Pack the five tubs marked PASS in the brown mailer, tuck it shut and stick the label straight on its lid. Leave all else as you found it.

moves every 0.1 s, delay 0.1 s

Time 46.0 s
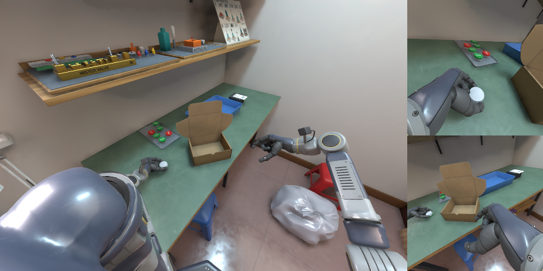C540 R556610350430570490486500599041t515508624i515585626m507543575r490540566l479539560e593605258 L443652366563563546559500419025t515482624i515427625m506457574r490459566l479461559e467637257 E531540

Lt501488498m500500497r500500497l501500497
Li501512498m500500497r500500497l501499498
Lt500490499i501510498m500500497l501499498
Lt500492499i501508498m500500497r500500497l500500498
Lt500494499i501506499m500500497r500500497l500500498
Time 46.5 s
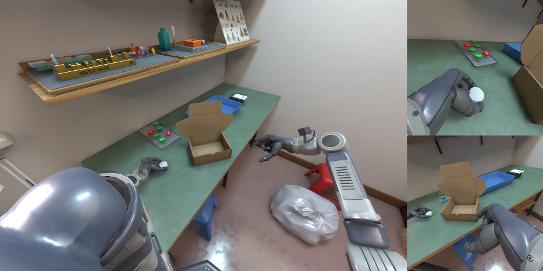C540 R556610350430570490486500599041t515508624i515585626m507543575r490540566l479539560e593605258 L443652366563563546559500419024t515481624i515429625m506457568r490460560l479460554e467637257 E531540

Lt500495499i500505499r500499498
Lt500496499i500504499m500499499l500499499
L499500499i500505499r500499500l500500501
Lt501493499i501506499
Lt501489499i501509499l501500500
Lt501486498i502513498m500500498r500499498l500499498
hold
Lt500489498i501512497m500500497r500499498
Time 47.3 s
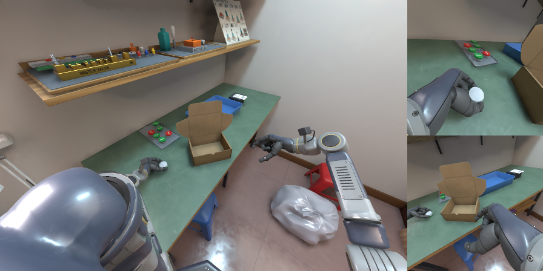C540 R556610350430570490486500599041t515508624i515585626m507543575r490540566l479539560e593605258 L443652366563563546559500419024t515481624i515429626m506456565r490458558l478459553e467637257 E531540

L500494499500501501500t500493499i500507498
L500485499499502503500t500495500i500506499m500500501
L501482500498503508500t501495500i501505500r500500501l501500501
L502489501497505513500t501493499i501507499m500500503r500501502
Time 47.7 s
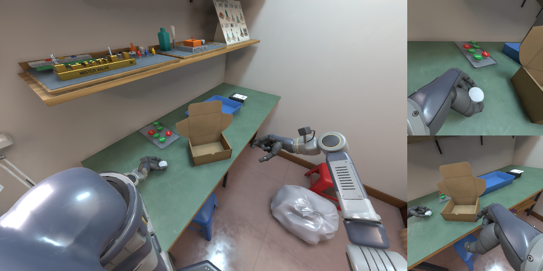C540 R556610350430570490486500599041t515508624i515585626m507543575r490540566l479539560e593605258 L443648366561566544557501418025t515481624i515428625m506456564r490458557l478459552e466638259 E531540

L503496501496506515500t501494499i501506499
L502498500496506516500t500495499i500505499m500500502l500501501
L502498500496507516500t500496499i500504499m500500502r500500502l500501502
L503498500495507516500t500497500i500503500m500500502
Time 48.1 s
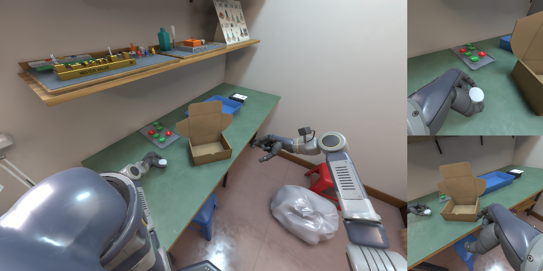C540 R556610350430570490486500599041t515508624i515585626m507543575r490540566l479539560e593605258 L443647366549579536550508414025t515482624i515428626m506456566r490459559l479459553e463638261 E531540

L503498500495506517500m500501503r500501503l500501502
L503498500496506517500t500494499i501505499
L503498500496507516500t500495500m500500501r500500501
L503499500495507516500t500496500i500504499
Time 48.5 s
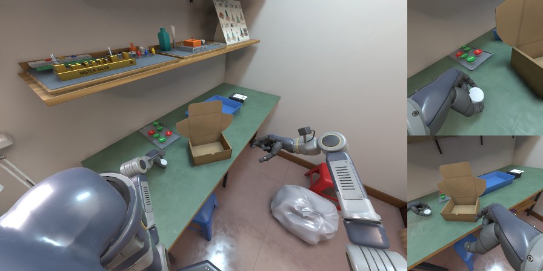C540 R556610350430570490486500599041t515508624i515585626m507543575r490540566l479539560e593605258 L444647366528593524537513408024t515481624i515428626m506457570r490459562l478461556e460638265 E531540

L504499500496506516500
L503498500496506516500i500504499
L503499500495507516500
L504499500495507516500i501503499
